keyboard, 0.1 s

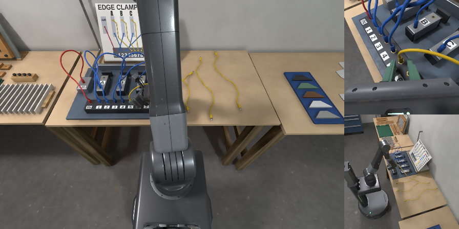R -192 614 516, -63 69 36, 49 -1 87, 26. Base. Head 0 55. Camera 1514, 0 82 57, 100 0 0

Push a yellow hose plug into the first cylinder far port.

> d12 r15 s6 q1 l1
